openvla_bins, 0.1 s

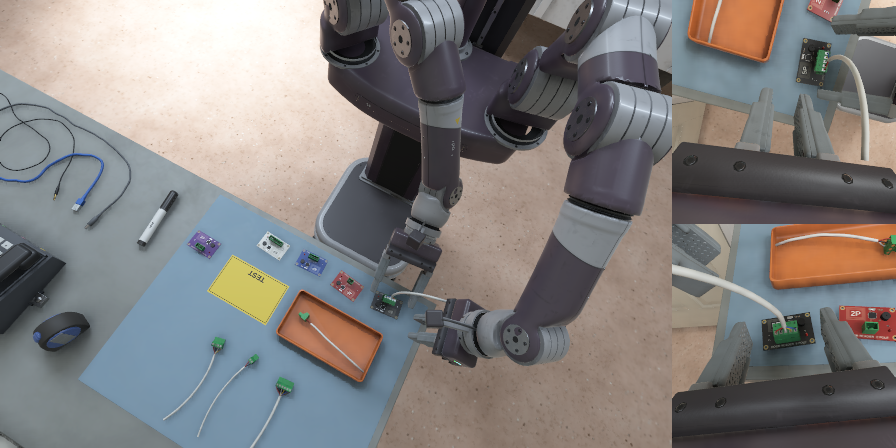R 116 138 745, -36 91 21, -92 -38 7, 69. L 154 191 678, -46 19 86, 38 -84 39, 24. Camera 768, 8 -39 -92

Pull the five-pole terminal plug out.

127 130 131 127 128 128 188 128 128 128 128 128 128 65
